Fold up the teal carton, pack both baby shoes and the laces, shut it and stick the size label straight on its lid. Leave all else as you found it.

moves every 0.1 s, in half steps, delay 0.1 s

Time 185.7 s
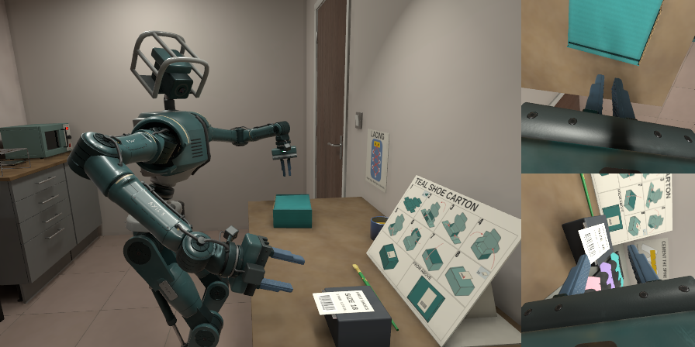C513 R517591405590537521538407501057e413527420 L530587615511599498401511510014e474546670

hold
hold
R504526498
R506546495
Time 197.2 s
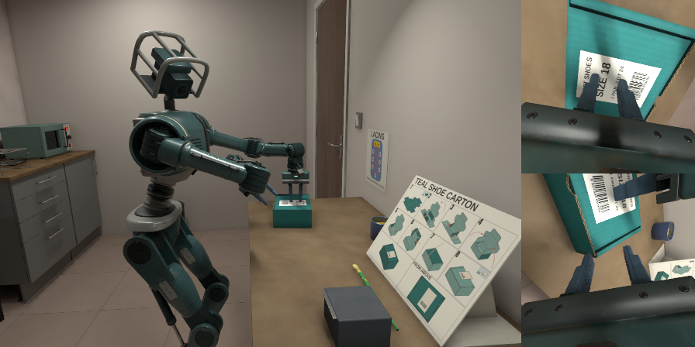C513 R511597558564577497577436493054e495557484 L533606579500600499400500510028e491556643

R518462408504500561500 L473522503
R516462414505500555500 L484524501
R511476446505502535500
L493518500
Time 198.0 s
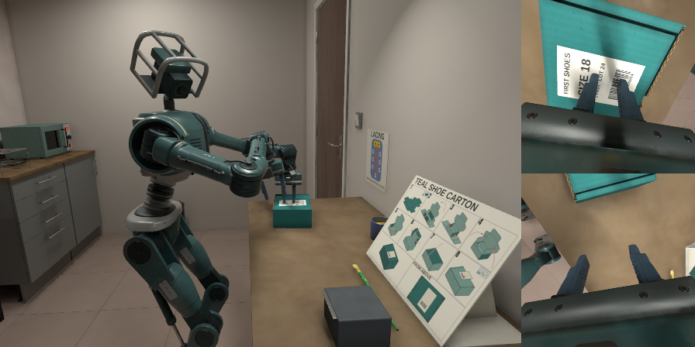C513 R514589539525597501596475490060e490553466 L529608579502600499400502510029e490558645

L493514503501500506511
R500502500 L492490511500500503500
L495464528500500500527
L497446554498500496500
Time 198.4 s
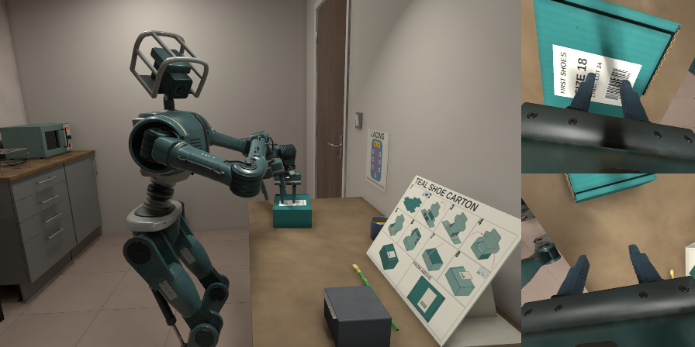C513 R514589539525597501596475490060e490553466 L528607581501600499400501509044e489557648

L489446578496500492500
L488454601495500489500
L486460615494502488500
L486464622494502488500
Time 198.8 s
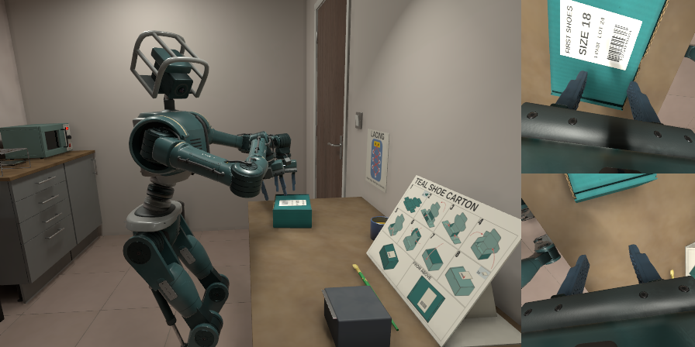C513 R514589539525597501596475490060e490553466 L526596599508600496401508509060e477551665

L486464622494500488500
L486464622495500487500
L485466612495500487500
L489478571
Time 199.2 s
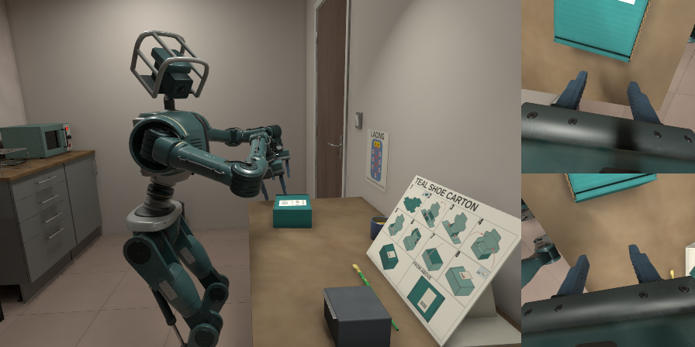C513 R514589539525597501596475490060e490553466 L523588624518598491402518509060e456544682

L496492527
hold
hold
hold
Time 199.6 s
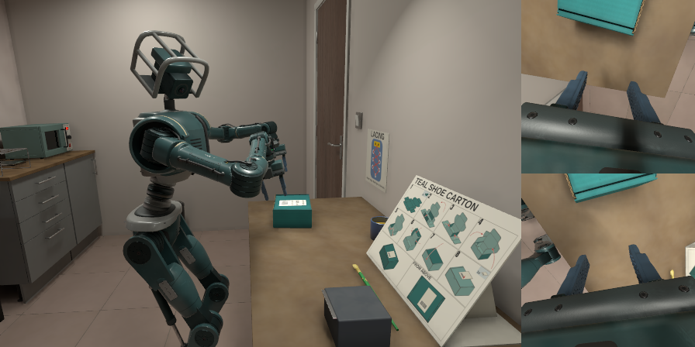C513 R514589539525597501596475490060e490553466 L522587630519598490403520509060e454543683

hold
hold
hold
hold
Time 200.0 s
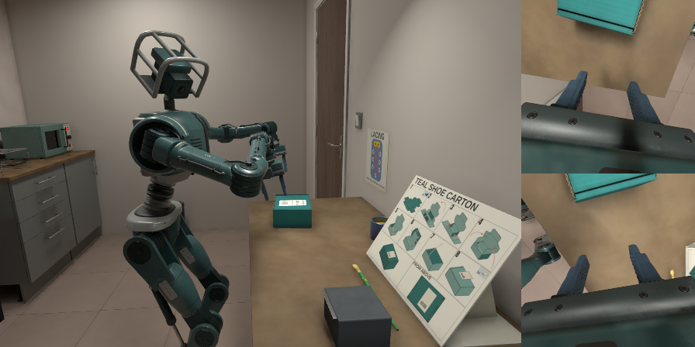C513 R514589539525597501596475490060e490553466 L522587630519598491402520509060e454543683

hold
hold
hold
hold
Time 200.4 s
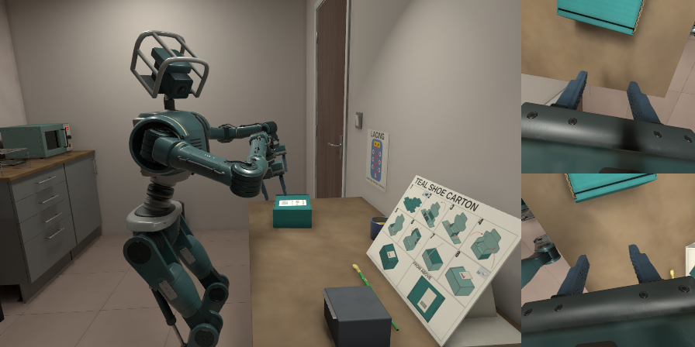C513 R514589539525597501596475490060e490553466 L522587630519598491402520509060e454543683

done
